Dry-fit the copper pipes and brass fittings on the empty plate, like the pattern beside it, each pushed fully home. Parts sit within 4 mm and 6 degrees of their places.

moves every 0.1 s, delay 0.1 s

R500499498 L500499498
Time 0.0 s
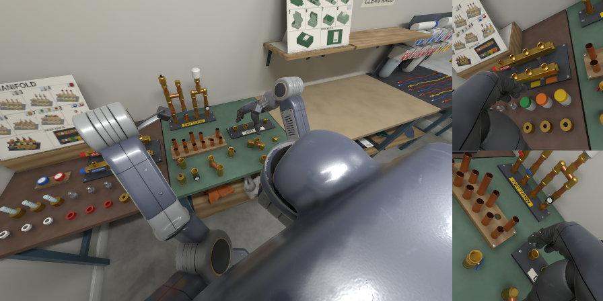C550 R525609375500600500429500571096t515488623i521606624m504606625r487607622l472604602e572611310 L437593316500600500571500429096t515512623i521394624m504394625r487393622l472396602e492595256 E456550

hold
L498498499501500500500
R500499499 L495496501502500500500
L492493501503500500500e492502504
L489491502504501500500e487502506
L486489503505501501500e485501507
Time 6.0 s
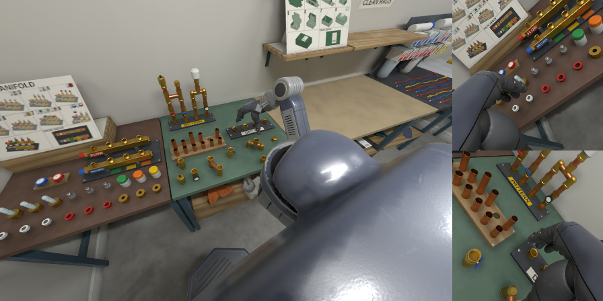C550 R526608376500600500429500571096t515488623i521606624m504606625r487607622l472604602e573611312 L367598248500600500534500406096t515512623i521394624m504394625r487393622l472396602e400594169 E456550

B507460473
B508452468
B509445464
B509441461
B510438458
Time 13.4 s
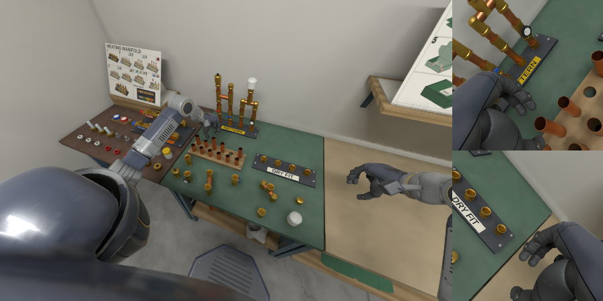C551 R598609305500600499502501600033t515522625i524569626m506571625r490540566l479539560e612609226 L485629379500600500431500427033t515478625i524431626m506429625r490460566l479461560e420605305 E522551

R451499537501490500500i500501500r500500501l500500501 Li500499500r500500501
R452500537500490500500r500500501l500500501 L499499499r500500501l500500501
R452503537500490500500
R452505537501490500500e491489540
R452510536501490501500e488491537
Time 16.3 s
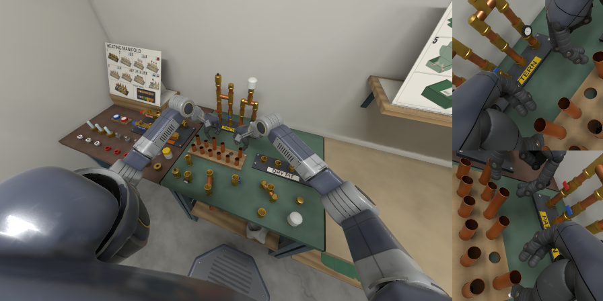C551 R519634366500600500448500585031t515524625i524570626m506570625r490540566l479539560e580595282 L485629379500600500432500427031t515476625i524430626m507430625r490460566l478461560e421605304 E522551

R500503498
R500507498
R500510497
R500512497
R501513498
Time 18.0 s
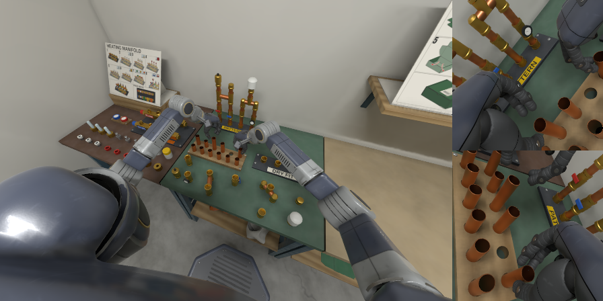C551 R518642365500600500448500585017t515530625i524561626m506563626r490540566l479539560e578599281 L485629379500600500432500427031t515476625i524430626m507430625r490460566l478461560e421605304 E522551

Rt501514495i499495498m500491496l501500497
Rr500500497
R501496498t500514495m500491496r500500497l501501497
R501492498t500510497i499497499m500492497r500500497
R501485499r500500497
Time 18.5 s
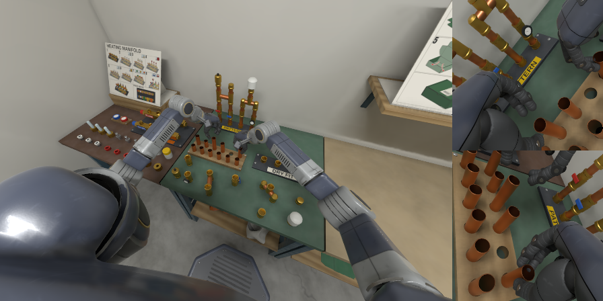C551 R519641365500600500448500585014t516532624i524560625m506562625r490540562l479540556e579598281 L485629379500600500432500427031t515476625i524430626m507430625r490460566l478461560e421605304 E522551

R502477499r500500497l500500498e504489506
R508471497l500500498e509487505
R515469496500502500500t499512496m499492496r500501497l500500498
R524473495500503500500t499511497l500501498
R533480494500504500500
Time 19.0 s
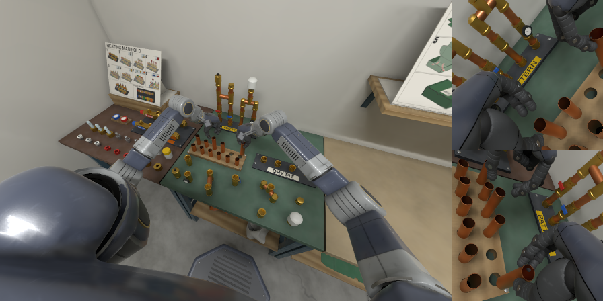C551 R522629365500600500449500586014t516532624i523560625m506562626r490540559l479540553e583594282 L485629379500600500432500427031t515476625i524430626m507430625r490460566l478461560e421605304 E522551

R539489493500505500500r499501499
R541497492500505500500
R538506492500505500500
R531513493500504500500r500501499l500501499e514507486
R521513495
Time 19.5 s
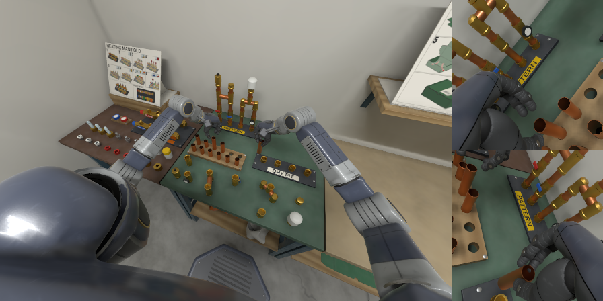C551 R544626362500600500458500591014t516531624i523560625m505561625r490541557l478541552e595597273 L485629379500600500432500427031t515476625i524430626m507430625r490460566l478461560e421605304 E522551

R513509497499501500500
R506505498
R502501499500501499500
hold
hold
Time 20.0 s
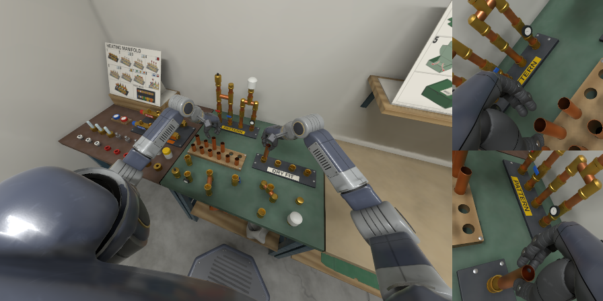C551 R549629361500600500459501591014t516531624i523560625m505561625r490542556l478542551e596598271 L485629379500600500432500427031t515476625i524430626m507430625r490460566l478461560e421604304 E522551

hold
hold
R500500499500500501500t498511496r500501500
R500501499 L501502498
R500502499500500501500 L501504498
R500503499499500501500 L501504498
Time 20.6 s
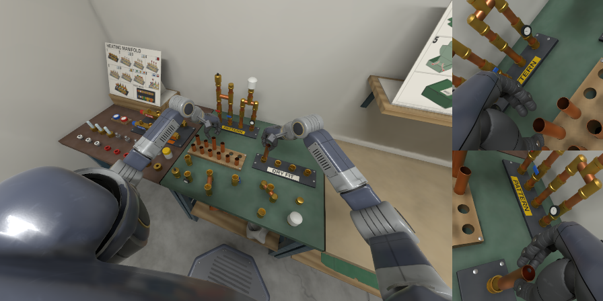C551 R549630361500600499459500591014t515532624i523560625m505562625r490543556l478542551e596598271 L485629378500600500432500427031t515476625i524430626m507430625r490460566l478461560e421605304 E522551

R501503499499500501500 L501504499501500500500
R501502499499500501500 L501505499
R500502499499500501500 L500505498
R500503499499500501500 L500504498
R500503499t499513496m500491496 L500504499e499498501
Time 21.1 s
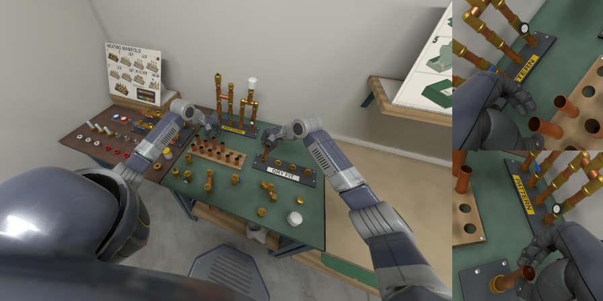C551 R549632361498600497459502591014t515532624i523560625m505562625r490543556l478542551e595599272 L485633378500600500432500427031t515476625i524430626m507430625r490460566l478461560e421607302 E522551

R501504499 L501504499
R501505499 L500504499
R501505498t500514496i500496499 L500505498
R500505498m500490496 L500504499
R500504499 L501504499
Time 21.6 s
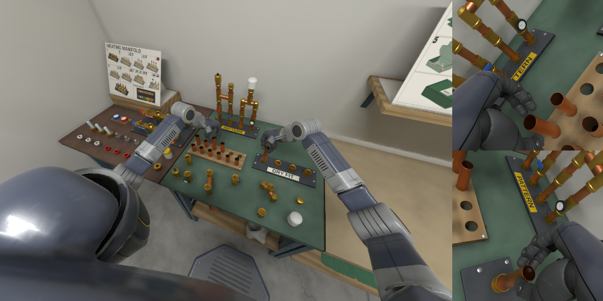C551 R549635361497600497460502591014t515532624i524559625m506562625r490543556l478542551e595600271 L485636378500600500432500427031t515476625i524430626m507430625r490460566l478461560e421607302 E522551

R500505499t500515495 L501504499
R500505499
R500505498m500489495
R501505498i499496498
R501504499
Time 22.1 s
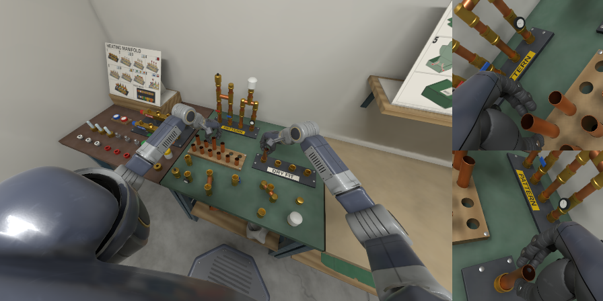C551 R549638361497600497459502591013t515532624i524559625m506562625r490543556l478542551e594601270 L485637379500600500432500427031t515476625i524430626m507430625r490460566l478461560e421608301 E522551

R501502499
hold
hold
Rt500514496i499497499m500491496 Lt500497500i500503500m500503500
Rt500506499i500499500m500496499 Lt500494500i500505500m500511500
Rt500499500i500501500m500501500 Li500506500m500508500
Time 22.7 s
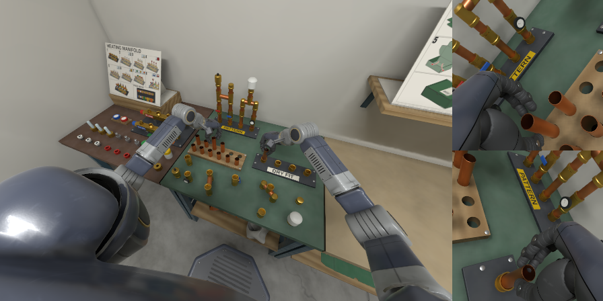C551 R549638362497600497459502591014t515532624i524559624m506562625r490543556l478542551e594602270 L485637379500600500432500427028t515475625i524432626m507431625r490460566l478461560e421608301 E522551

Rt500498500i500502500m500502500 Lt500495500i500506500
Rt500497500i500503500m500503500 Lt500498500i500506500
Rt500497500i500504500m500504500 Lt500495498i500502499m499504498l501500499
Rt500495500i500506500m500506500r500498503l500498503 L500499498t500491497i499503498m499507497r500500497l501500497
Ri500506501r500497504l500499503 Lt501488496i499504498m499508497
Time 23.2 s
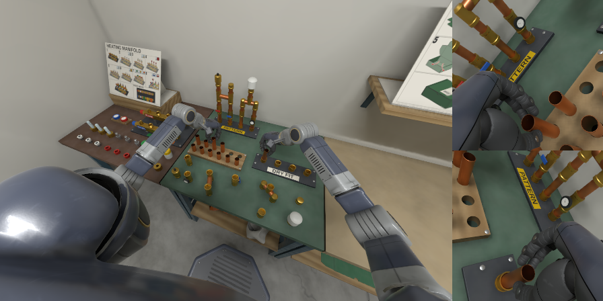C551 R549639361497600497460502591023t515527624i524564624m506567625r490543557l478542551e594602270 L485637378500600500432500427016t516470624i524439625m506439625r490460566l479461559e421608301 E522551

Ri500505501r500498506l501498506 Lt501488496r500500497
Ri500503501l500500504 Lr500500497l501500497
Rr500500503l500500503 Lt500488496i499505498m500508497r500500497
R500495499i500501500r500500502l500500502 L501496499t500488497
R500489499r500500502 L501491499r500500497l500500498
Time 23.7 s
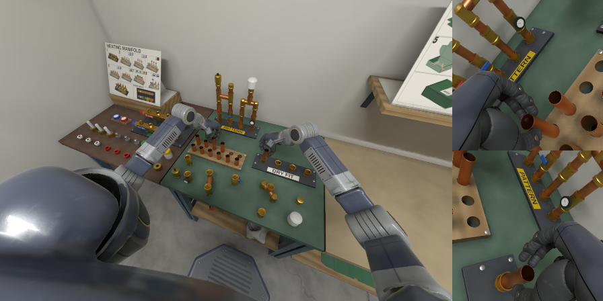C551 R549638361497600497460502591030t515524624i524569625m506570625r490540563l478540557e594601270 L485636378500600500432500427014t516469624i523439624m506439625r490460561l479461555e421608301 E522551

R501482498r500500502 L500483498t500487496i499505499l500500498
R502476496r500500502l501500501 L500475498t500486496r500499497l500500498
R506467492 L502466498m500508497l500499498
R511459486e514485500 L504460498t500484495i499506498m500510496
R518457477500499500500l500499501e520486494 L510461496500502500500t500483494i499507497r499499499
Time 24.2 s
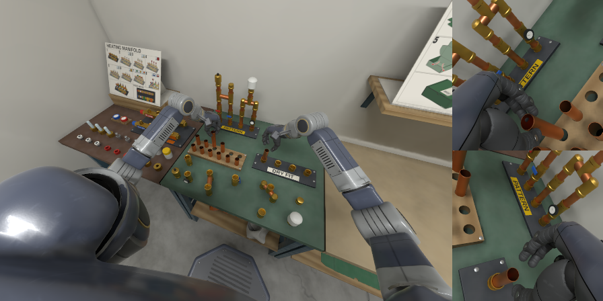C551 R551623358497600497460501591031t515524624i524570625m506570625r490540566l479540559e598596271 L486621378500600500432501427014t515469624i523439625m506439625r490459557l479460552e420601306 E522551

R524458470e522490487 L518466492500503500500l500499499
R530465463500498500500e522496480 L529475489500503501500r500499499
R535472458e523500473 L538483487500504501500i499506498m499511495r500499499l500499499
R536482456500499500500e521505468 L546491484500505500500e521490518
R537490455500498499500e518509464 L552496482500506499500e525493517
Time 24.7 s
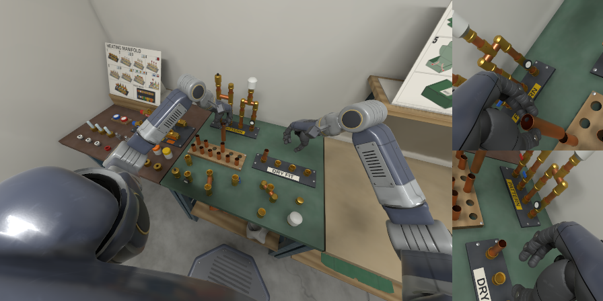C551 R566606341498600498458501591031t515524624i524570625m506570625r490540566l479539559e608594262 L500610374500600500427500431014t515468624i524440624m507439625r490458556l478459551e424595315 E522551

R536496455e514511462 L554499481500507500500e530494517
R536498456500499500500e510512460 L554500481500507500500e533493516
R536500456500498500500 L554500482500506499500e534493514
R536500455 L553499482501506499500e536492513
R535500457500499499500 L553499481501506500500
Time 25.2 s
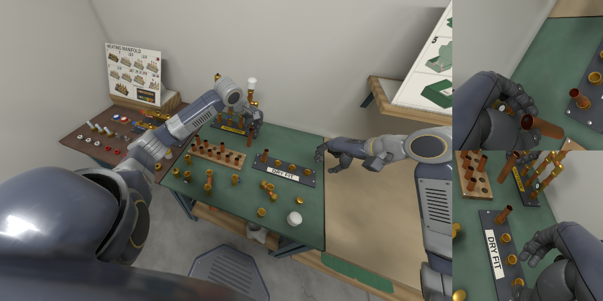C551 R589604315499600499455500589031t515524624i524570625m506570625r490540566l479539559e616602236 L534610364500600500418500442014t515468624i524440624m506439625r490458556l478459551e444590326 E522551

R533500459501499499500 L553499481500506500500
R528500465500498500500 L553501482500507499500
R522500472 L553505482500507499500e541492502
R515500481 L551512483500506499500e540493499
R509499488500500500500 L548519483501505499500
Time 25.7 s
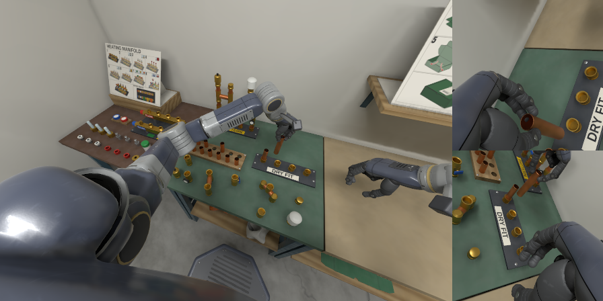C551 R603605298500600500453500588031t515524624i524570625m506570625r490540566l479539559e614606222 L564613354500600500412500453014t515468624i524440624m506439625r490458556l478459551e467585328 E522551

R503499494 L541524486501505499500
L532526488500504500500
L521521492500503500500
L512513495
L505506498
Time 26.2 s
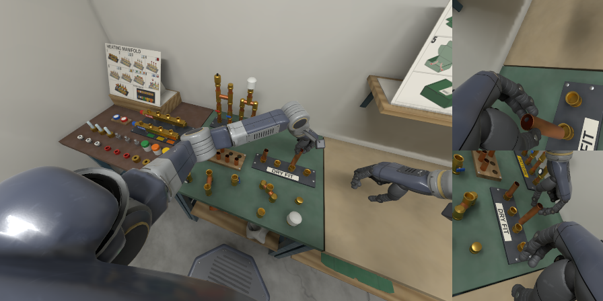C551 R604604297500600500453500588031t515524624i524570625m506570625r490540566l479539559e614606220 L581624349499600500409500459014t515468624i524440624m506439625r490458556l478459551e481587324 E522551

R499499499
hold
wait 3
R498499500
R497499500 L497499500
R497499500
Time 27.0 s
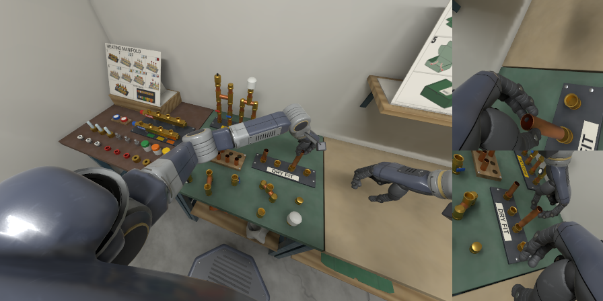C551 R604604297500600500453500588031t515524624i524570625m506570625r490540566l479539559e614606221 L581625349500600500409500459014t515468624i524440624m506439625r490458556l478459551e481588324 E522551

hold
hold
hold
L499500499
L499502498501500499500
L499503498t501483495m499512495r500499499
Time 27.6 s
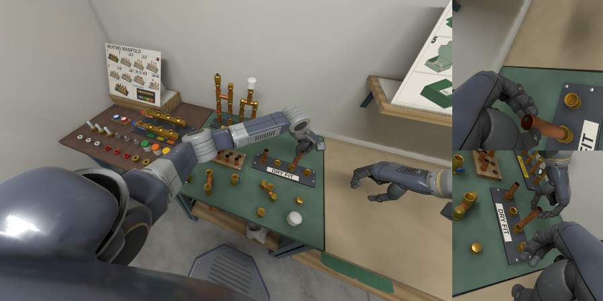C551 R604604297500600500453500588031t515524624i524570625m506570625r490540566l479539559e614606221 L581625349500600501409501459014t515468624i524440624m506439625r490458556l478459551e481588324 E522551

L498503499502500500500
L498503499
L499504498501500500500
L499504498
L499504499
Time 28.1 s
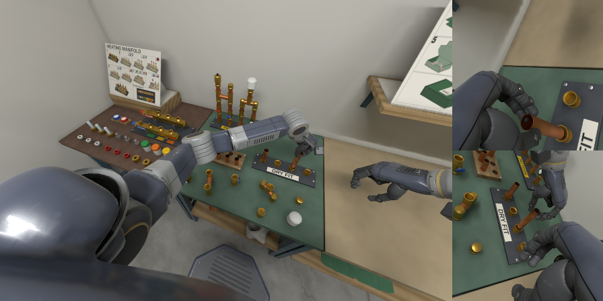C551 R604604297500600500453500588031t515524624i524570625m506570625r490540566l479539559e614606221 L581628349500600503409501459014t515468624i524440624m506439625r490457555l478459551e480590323 E522551

L499504499
L499505499
L498505499
L498505499
L499505500
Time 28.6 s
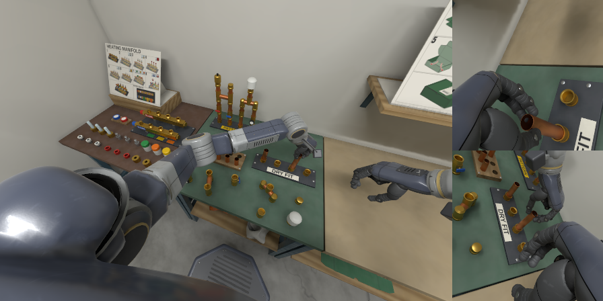C551 R604604297500600500453500588031t515524624i524570625m506570625r490540566l479539559e614606221 L581631348500600503409501459014t515468624i524440624m506439625r490457555l478459551e480591323 E522551

L499505500e500499501
L499504499
L498504500
hold
hold
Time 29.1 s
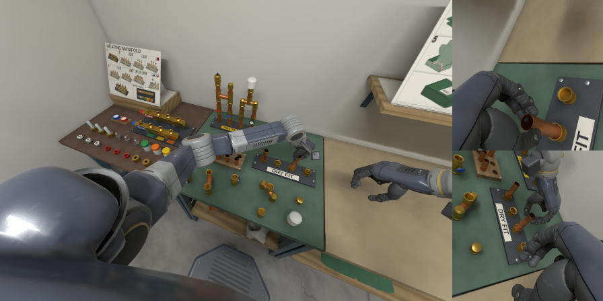C551 R604604297500600500453500588031t515524624i524570625m506570625r490540566l479539559e614606221 L581633349500600503409501459014t515468624i524440624m506439625r490457555l478459551e480591323 E522551

L499500499
hold
Lt501485495i499505499
Lt500493498i499502500m500505498
L499499499t500501500i500499500m500499500
Lt500502500i500498500m500498500
L498498500t500503500i500497500m500497500
L498495500t500503500i500496500m500496500
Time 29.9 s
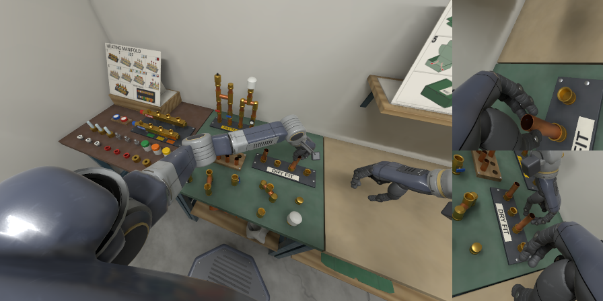C551 R604604297500600500453500588031t515524624i524570625m506570625r490540566l479539559e614606221 L581633349500600503409501459018t515471624i524438625m506437625r490457555l478459551e480591323 E522551

L499490499t500506500i500493500m500493500r500501502l500501501
L498485499t500504500i500495500r500502506l501502505
L496480500i500496501r500501505l500501504
L488481501m501499500r500501507l501501506
L479487501500499500500
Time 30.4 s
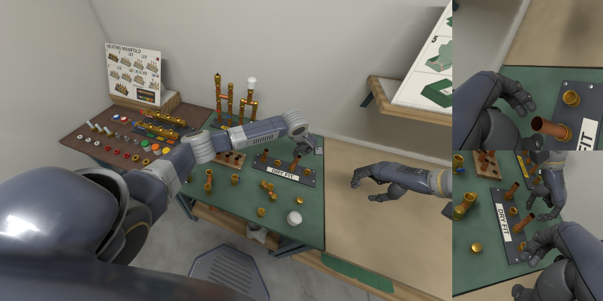C551 R604604297500600500453500588031t515524624i524570625m506570625r490540566l479539559e614606221 L579625349500600503409502459030t515476624i524431625m506430625r490459561l478460555e478589325 E522551

L467494502500498500500r500501504l501501504
L456498504499498500500l500500502e462510503
L447500505499497500500r500500502e455511501
L442500505499497500500l500500501e452513496
L440501505499497500500e451515491
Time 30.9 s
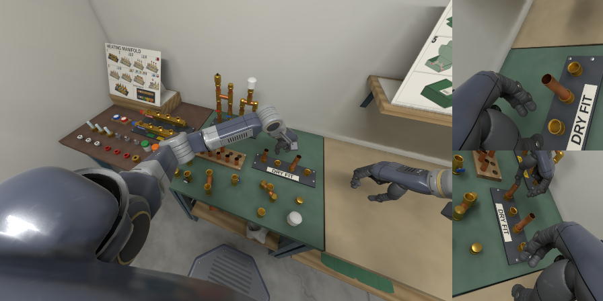C551 R604604297500600500453500588031t515524624i524570625m506570625r490540566l479539559e614606221 L558624351501600503411502455030t515476624i524431626m507430625r490460566l479461559e462593325 E522551

R499500499 L439503506499497501500e452515486
L440510506499497501500e454517480
L442518505499497501500e457519474
L448525504499497501500i500499500e464519471
L458528504499498500500
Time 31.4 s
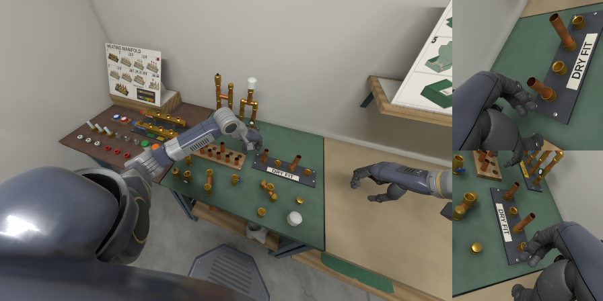C551 R604604297500600500453500588031t515524624i524570625m506570625r490540566l479539559e614606221 L525630353500600501414501449030t515476624i524431626m507430625r490460566l479461560e436603315 E522551

L471523503499499500500
L482515501499499501500
L491507500
L496502500
hold
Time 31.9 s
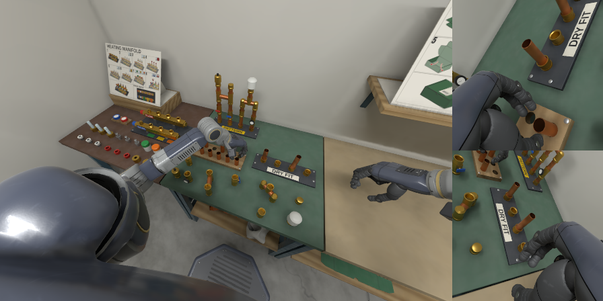C551 R604605297500600500453500588031t515524624i524570625m506570625r490540566l479539559e615606221 L514639355500600500415500447031t515476624i524430626m507430625r490460566l479461560e427610304 E522551

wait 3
L500499499
L501499499
hold
hold
L499502499
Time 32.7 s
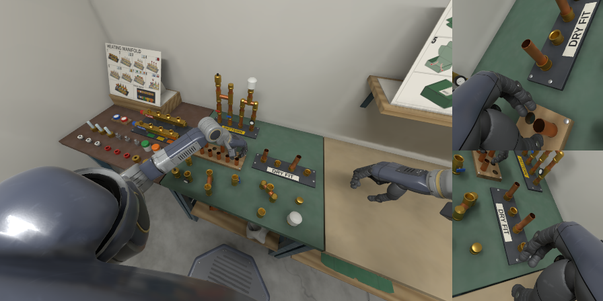C551 R604605297500600500453500588031t515524624i524570625m506570625r490540566l479539559e614606221 L514639355500600500415500448031t515476624i524430626m507430625r490460566l479461560e427610304 E522551

L499504499
L499508499
L500511499
L500513499
L499512499
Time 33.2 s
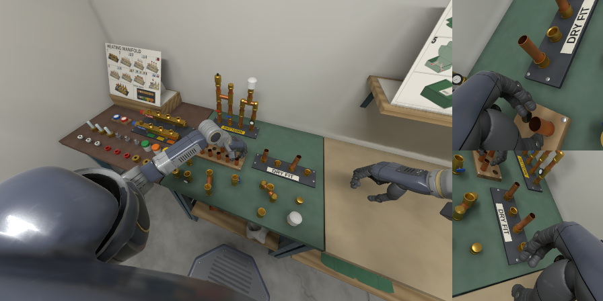C551 R604605297500600500453500588031t515524624i524570625m506570625r490540566l479539559e615606221 L514643354500600500415500447031t515476624i524430626m507430625r490460566l479461560e427611303 E522551

L499509499
L499505500
L499502500
hold
hold
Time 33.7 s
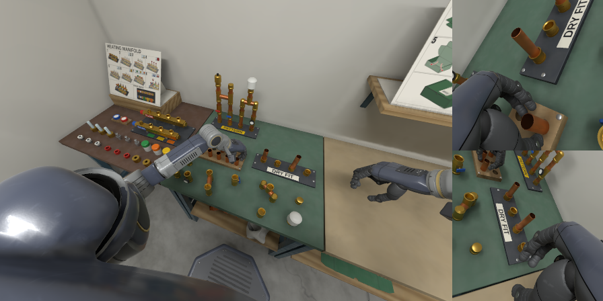C551 R604605297500600500453500588031t515524624i524570625m506570625r490540566l479539559e614606221 L514647355500600500415500447031t515476624i524430626m507430625r490460566l479461560e428613301 E522551

hold
Rt500495500i500505500m500505500 Lt500493501i500509500m500509500
Lt501499500i500502499m500501499
Lt501492499i500505499m499504499r500500498l500500499
Lt500495500i500506500m500505500r499500500l501500500
Lt500497500i500504500m500504500
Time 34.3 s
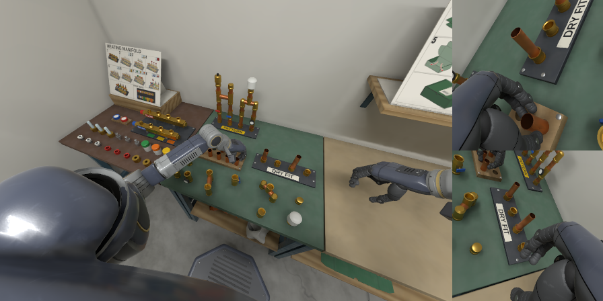C551 R604605297500600500453500588040t515520624i524575625m506574625r490540566l479539559e614606221 L514647355500600500415500447021t515471624i524434625m506434625r490460566l479461559e428613301 E522551

Lt500498500i500504500m500504500r500500501
Lt500496498m500501499
Lt501487496i499504498m500504498r500500497l500500498
Lt502481493i499508497m500508496l500500497
Lm499509496
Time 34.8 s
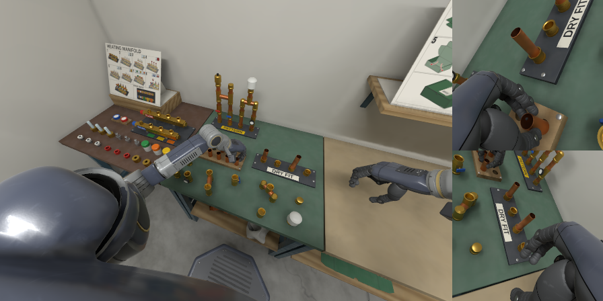C551 R604605297500600500453500588040t515519624i524575625m506575625r490540566l479539559e614606221 L514647355500600500415500447014t516467623i524438625m507437625r490460564l479461558e428613301 E522551

R496499499500499499500 L499497499i499509497r500500497l501500497
R492499499500497499500 L500493499t501484495
R483500499500494500500e503496499 L500486499r500500497l501499498e498493508
R472501499500490500500e506493497 L502478499r500500497l500500498e498490512
R462505499500486500500e502498502 L507469499e503486518
